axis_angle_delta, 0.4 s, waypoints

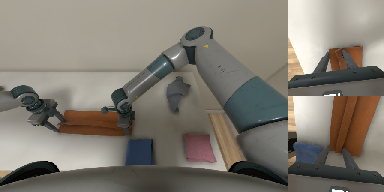R 345 92 852, -11 0 -99, 99 -3 -11, 55. L 362 491 850, -11 0 -99, 99 -4 -11, 55. Base. Head 0 55. Camera 127 4 1488, 57 0 -82, 0 -100 0

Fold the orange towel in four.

right position: -1.4 0.1 0.9; rotation: -0.01 1.00 -0.02 5.5
left position: -1.4 0.0 1.0; rotation: 0.06 1.00 0.00 5.5
base: 0.0 0.0 0.0
head: 0.0 -0.1
